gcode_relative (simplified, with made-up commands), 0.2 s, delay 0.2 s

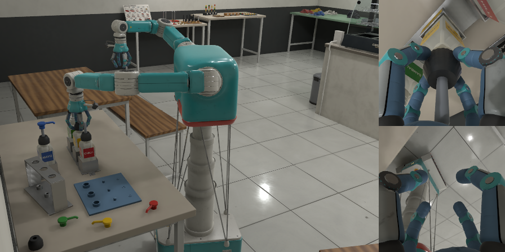R 399 -423 297, -1 0 -100, -93 -36 1, 49, tips 0 -31 123, 31 0 123, 0 31 123, -31 0 123. L 581 125 159, 0 0 -100, -37 93 0, 38, tips 0 27 123, 26 0 123, 0 -25 123, -25 0 123. Base. Camera 331 1715 825, -14 -91 -39, -99 14 2

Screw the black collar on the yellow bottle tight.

T1 G91 G1 X0.0 Y0.0 Z0.0 A0.0 B0.0 C0.0 S48.8
T2 G91 G1 X0.0 Y0.0 Z0.0 A0.0 B0.1 C-18.9 S23.0
